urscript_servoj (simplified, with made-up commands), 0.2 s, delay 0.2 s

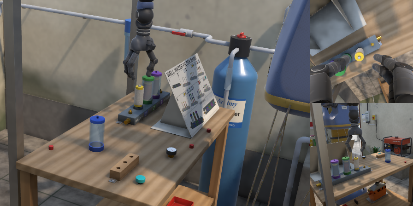R joints 94 45 -111 94 -72 1 80, 795 -343 209, 0 -1 -100, 52 85 0, 66, tips 0 -45 176, 15 44 178, -15 44 178. Torso joints 881. Base. Camera -21 1427 798, 36 -87 -35, -91 -41 8
servoj([1.6469, 0.7926, -1.9422, 1.6471, -1.2545, 0.0182, 1.3988])
rq_move(144)
set_thumb([0.000, -0.045, 0.176])
set_index([0.015, 0.044, 0.178])
set_middle([-0.015, 0.044, 0.178])
set_torso([0.881])
set_base([0.000, 0.000, 0.0000])

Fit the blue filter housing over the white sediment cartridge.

servoj([1.6441, 0.6940, -1.9444, 1.6765, -1.2416, 0.0136, 1.2521])
rq_move(143)
set_thumb([0.000, -0.045, 0.177])
set_torso([0.879])
